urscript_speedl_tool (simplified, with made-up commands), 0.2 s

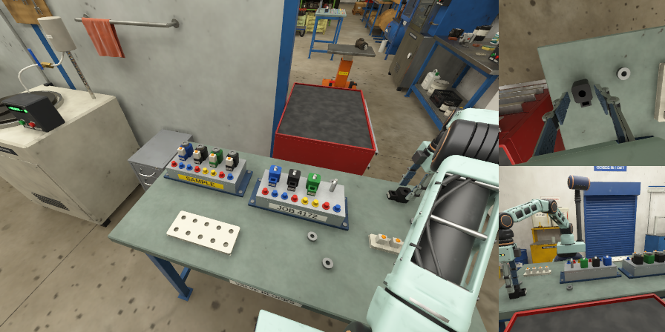R 592 577 483, 0 100 -1, -18 -1 -98, 60. Base. Head 17 44. Camera 640, 0 69 72, 100 0 0

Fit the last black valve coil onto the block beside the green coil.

speedl(in_tool([0.000, 0.001, 0.033, 0.00, 0.00, 0.00]), a=5)
rq_move(198)
set_base([0.000, 0.000, 0.00])
set_head([0.00, 0.00])
